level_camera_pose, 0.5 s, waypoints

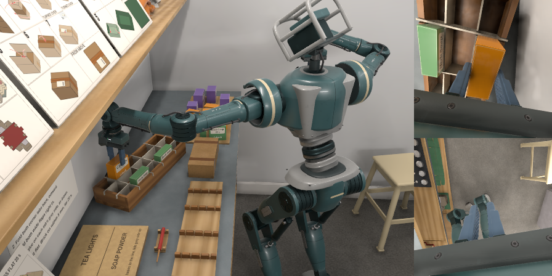R 491 693 1824, 1 100 1, 99 -1 15, 15. L -369 820 1284, 0 100 0, -90 0 43, 39. Base. Camera 943, -1 49 87, 100 3 0
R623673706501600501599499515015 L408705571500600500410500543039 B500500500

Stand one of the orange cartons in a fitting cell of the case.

L408713571500600500410500543030
